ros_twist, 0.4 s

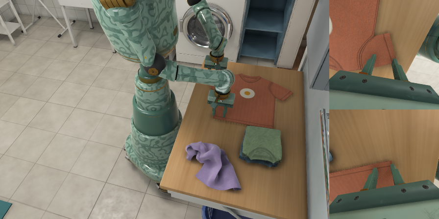R 379 -145 826, -1 0 -100, -100 0 1, 36. L 318 98 829, 0 -1 -100, -100 0 0, 45. Base. Camera 438 -1022 1790, -24 64 -73, 96 28 -6

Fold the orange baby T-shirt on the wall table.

right_twist: {linear: {x: 0.000, y: 0.001, z: -0.020}, angular: {x: -0.01, y: -0.02, z: 0.00}}
right_gripper: {position: 0.036}
left_twist: {linear: {x: 0.000, y: -0.001, z: -0.021}, angular: {x: 0.00, y: 0.00, z: 0.00}}
left_gripper: {position: 0.045}
cmd_vel: {linear: {x: 0.000, y: 0.000}, angular: {z: 0.000}}
